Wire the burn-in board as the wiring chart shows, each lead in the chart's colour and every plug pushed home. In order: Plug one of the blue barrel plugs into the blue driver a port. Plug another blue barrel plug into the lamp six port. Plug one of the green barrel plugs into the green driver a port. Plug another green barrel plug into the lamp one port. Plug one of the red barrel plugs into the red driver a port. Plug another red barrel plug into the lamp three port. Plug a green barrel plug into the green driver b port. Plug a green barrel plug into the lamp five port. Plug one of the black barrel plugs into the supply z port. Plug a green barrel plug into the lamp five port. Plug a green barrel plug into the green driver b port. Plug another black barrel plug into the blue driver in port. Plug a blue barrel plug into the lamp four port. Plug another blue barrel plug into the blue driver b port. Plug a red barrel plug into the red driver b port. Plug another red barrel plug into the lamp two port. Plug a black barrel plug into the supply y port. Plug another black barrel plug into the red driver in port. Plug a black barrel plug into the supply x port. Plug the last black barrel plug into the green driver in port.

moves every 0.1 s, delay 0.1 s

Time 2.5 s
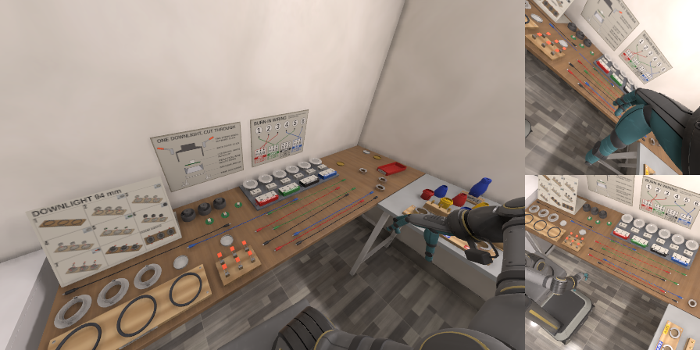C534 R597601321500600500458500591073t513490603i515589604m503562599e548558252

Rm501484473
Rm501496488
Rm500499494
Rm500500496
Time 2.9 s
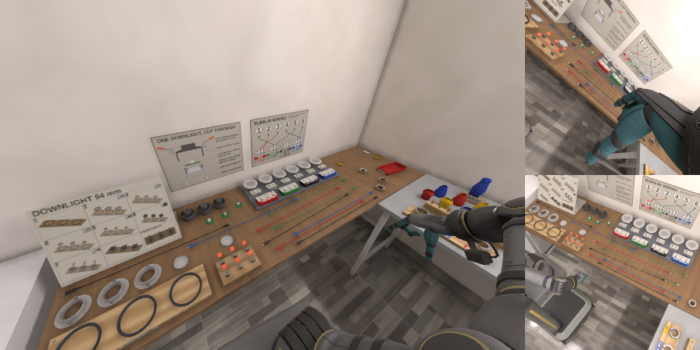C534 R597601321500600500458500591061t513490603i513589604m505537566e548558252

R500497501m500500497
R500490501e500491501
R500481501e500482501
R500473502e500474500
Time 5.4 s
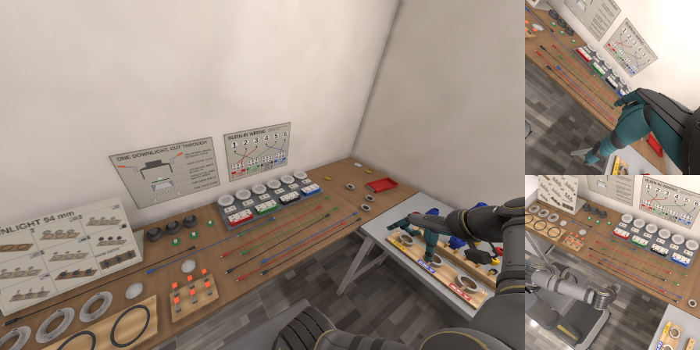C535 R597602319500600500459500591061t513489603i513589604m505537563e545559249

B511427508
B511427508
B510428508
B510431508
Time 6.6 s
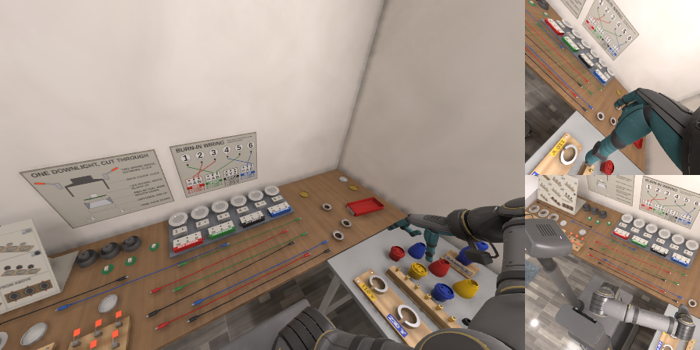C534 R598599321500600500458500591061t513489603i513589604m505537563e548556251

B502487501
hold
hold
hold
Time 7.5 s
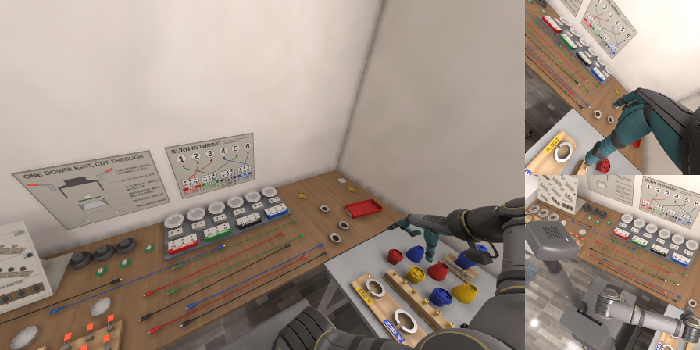C535 R598604317500600500458500591061t513489603i513589604m505537563e548561248

R488498525496501498500
R480497539494502496500
R471497552492502494500
R459498565491502492500
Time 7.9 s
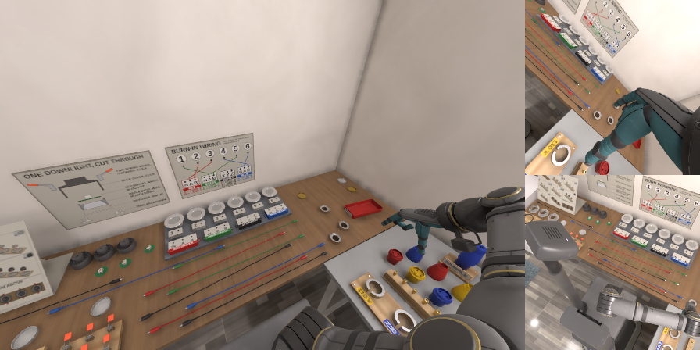C535 R595603323501600497459503591061t513489603i513589604m505537563e548560252

R446501575491503490500
R431505582491503489500
R416510586493503487500
R400517586495503485500
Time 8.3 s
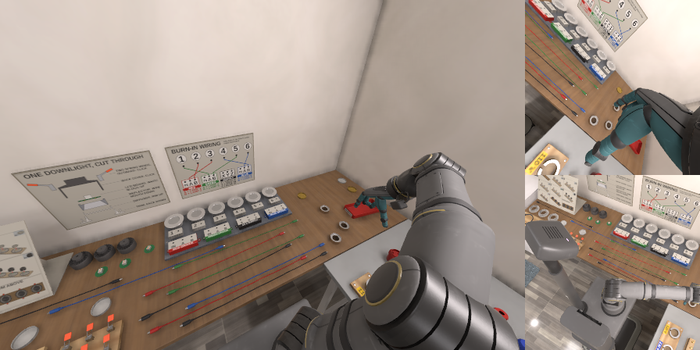C535 R581603343511599487462516591061t513489603i513589604m505537563e540555265

R386524581498502483500e433502546
R373533572501501483500e426509538
R364540560504500483500e417517528
R359547545508499484500e414524516
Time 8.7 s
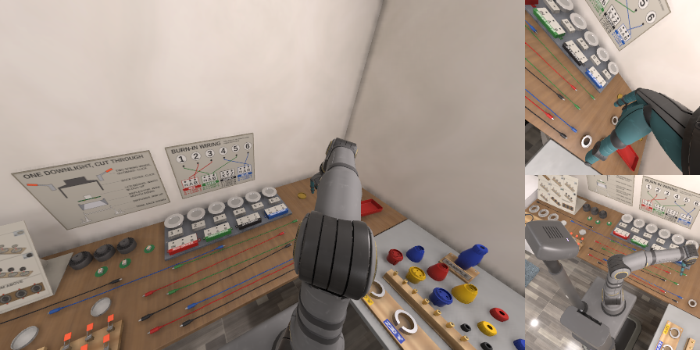C535 R549609368526595481469527591061t513489603i513589604m505537563e521555281

R358554529511497485500e414532503
R363560513513496487500e417538491
R370563500515494489500e423544480
R382564488515493492500e432547472
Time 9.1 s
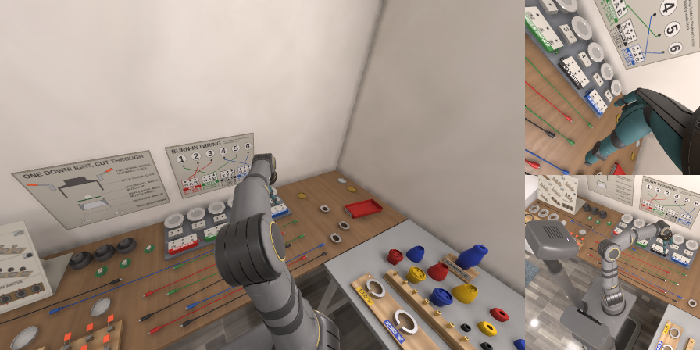C535 R504623384543590489472524593061t513489603i513589604m505537563e492562289

R396562480515492494500e442548466
R411558475514492496500e452547464
R426553473513492498500e462544464
R441546474512492500500
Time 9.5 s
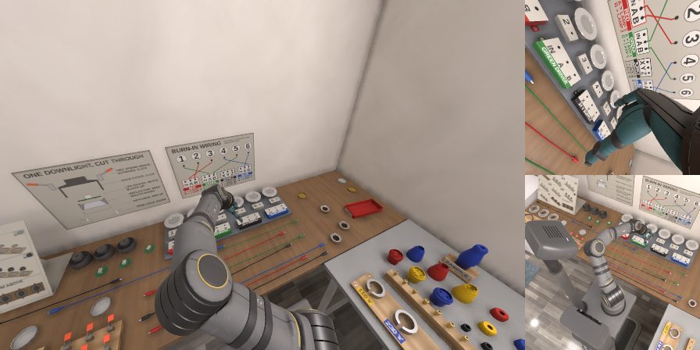C535 R470642380551586507467513593061t513489603i513589604m505537563e472576280

R455539477510493500500
R468529482507494501500
R479519488
R489511493502498501500
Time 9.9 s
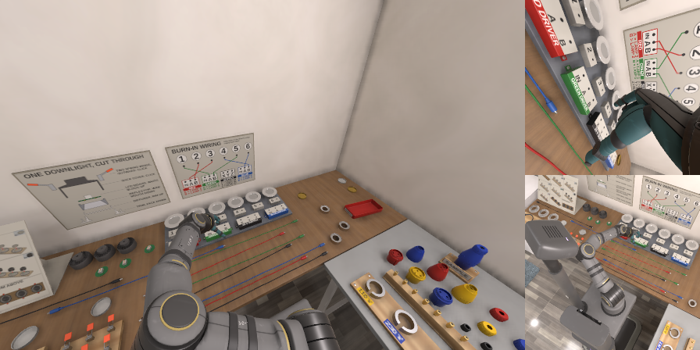C535 R453655374550584520460502591061t513489603i513589604m505537563e464588270

hold
hold
hold
hold
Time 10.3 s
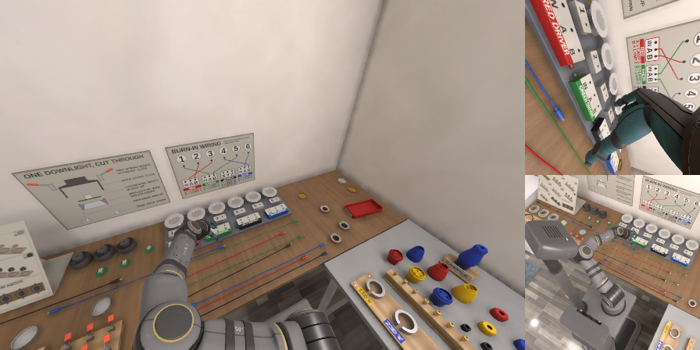C535 R450658372549584523458500591061t513489603i513589604m505537563e463590268

hold
hold
hold
R502499501
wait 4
R501511501t500504501i500496501
R500524500t500508501i500491500
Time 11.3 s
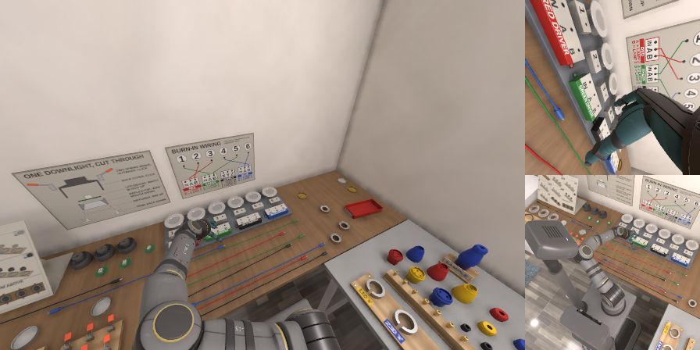C535 R450658372549584523458500591061t513489603i513589604m505537563e463590269

R500540499t500511496i500488494
R500550499t500513490i500486487
R501552498500500499500t500512487i500489488
R500548498t500510490i500490493
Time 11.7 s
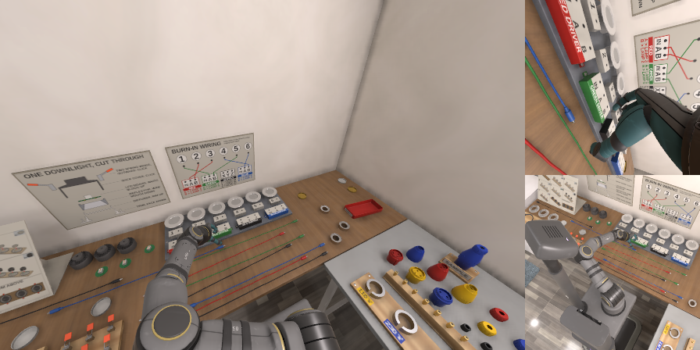C535 R450667372550584523458500591040t513502601i513574599m505537563e461595270

R501538499t501511494i501490497
R501529500t501510497i501491499
R501518500t501510499
Rt501508500i501495500
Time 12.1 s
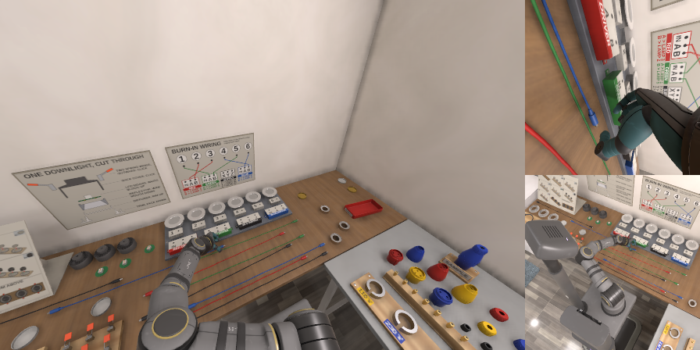C535 R450681371550583523458501591021t514515591i514561591m505537563e459603271

Rt499499500i500498499
Rt500502498i501493497m500500498
Rt500498500i500499501m500499500
Rt501502500i500500501m500500501
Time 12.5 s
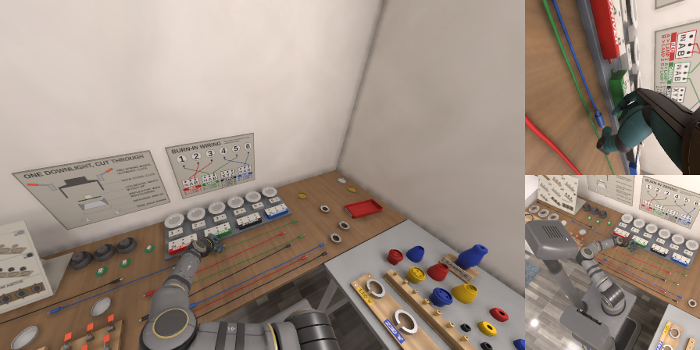C535 R450683371550583523458500591014t514520590i515556590m505537562e458605271

R501501500t500503500i500497500m500500501
R501506500500499501500t500501500i500501500
R501511500t500504499i500496499m500500499
R502513500t500500501i500502501m500501500
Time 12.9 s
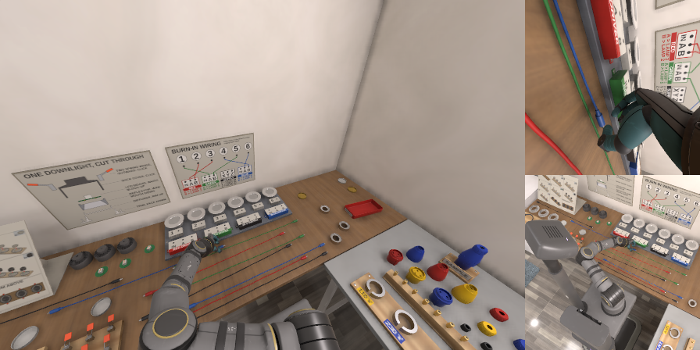C535 R450684371550584523458500591010t514523590i515554591m505536562e458605271

R501512500m500500501
R501510500m500500501
R501509499
R502508499
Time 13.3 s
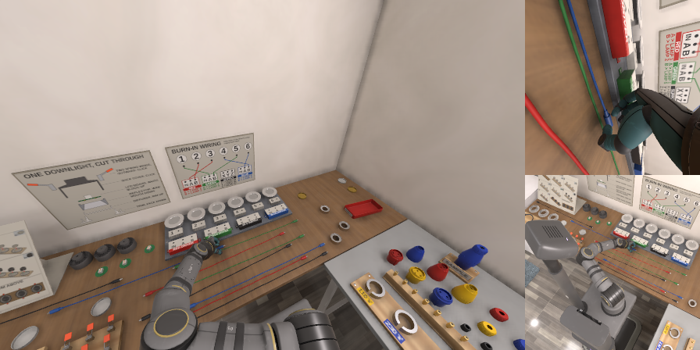C535 R450688371549584523457500590010t514523591i515556592m505537563e458607272

R502507499
hold
hold
hold
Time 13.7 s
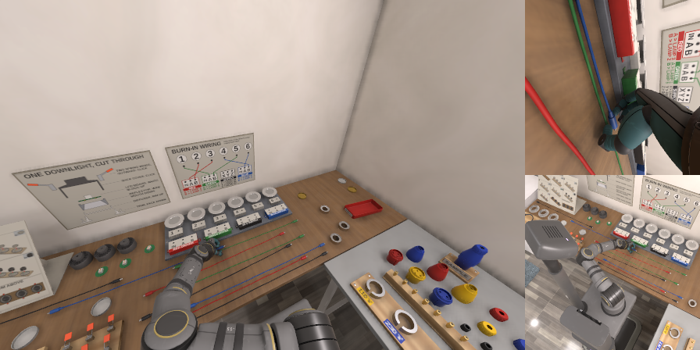C535 R450689370549584523457500590010t514523590i515556591m505537563e458608272

R501503500t501503500i500497500
Rt501505500i501495500
hold
Ri501496500
Ri500496500
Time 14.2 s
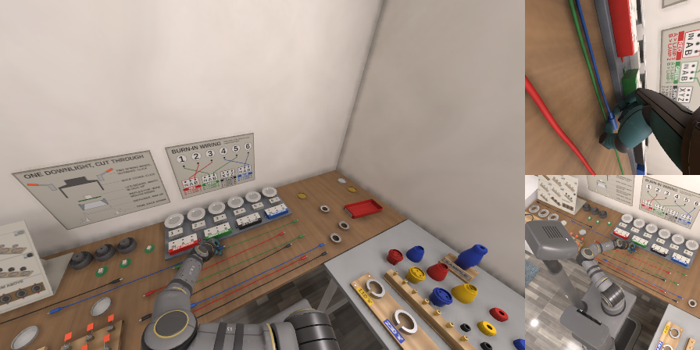C535 R450689370549584523457500590006t514527590i515553591m505536563e457608272

Ri500496501
Rt500501500i500496501
Rt500502501i500496501
Rt501503500i500501500
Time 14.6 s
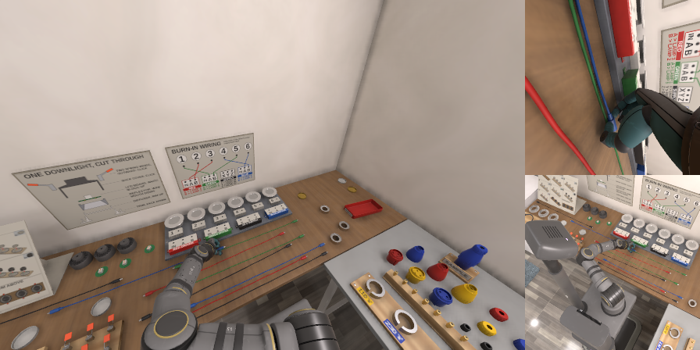C535 R450689370549584524457500590003t514528590i515551591m505536563e457608272

Rt501504500i500501500
Rt501505497i501494497m500500499
Rt502511494i502487494m500500497
R501502500t503516490i504482490
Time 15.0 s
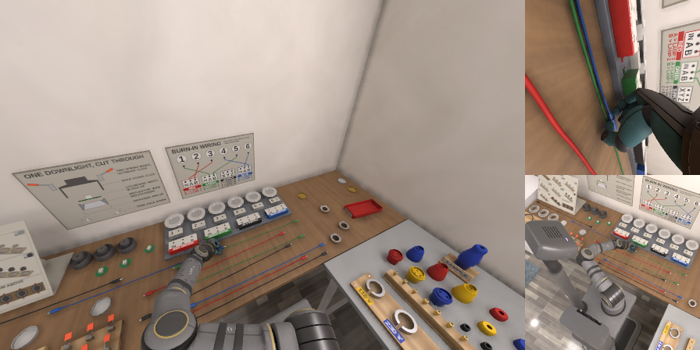C535 R450689370549584523457500590001t514530590i515551591m505536563e457608272

R501497500m500500497
R501492500m500500497
R501485500
R501478501t502513492i503486492m500500497
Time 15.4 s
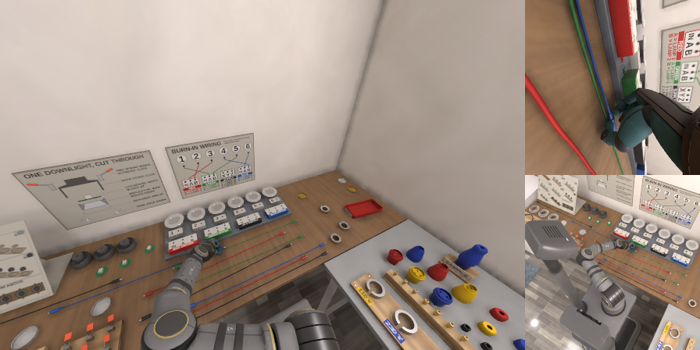C535 R450689370549584523457500590001t515530590i515549591m505537559e458608271

R501473500t501509495i502490495
R501471500t501508496i502491496m500500497
R501478500
R501487501m500500498
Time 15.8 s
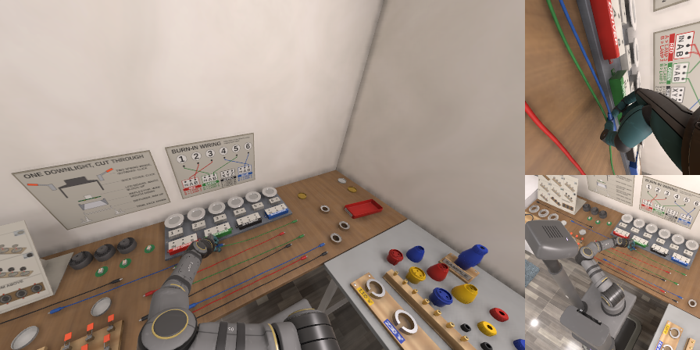C535 R451682370549584523457500590001t515530591i516549592m505537556e459602270

hold
R501498501
Rm500501499
hold
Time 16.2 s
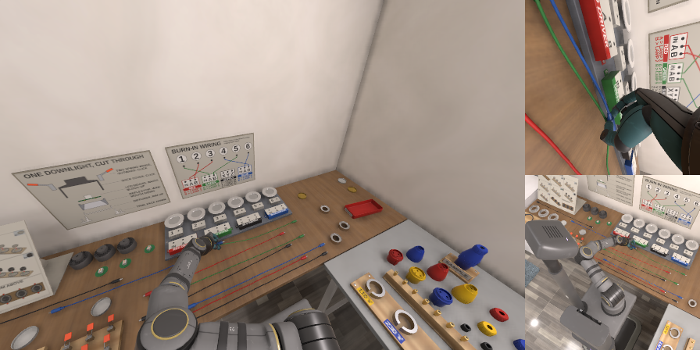C535 R451678370549584523457500590001t515529591i516549592m505537554e459600270

hold
hold
R502498501
R508491503
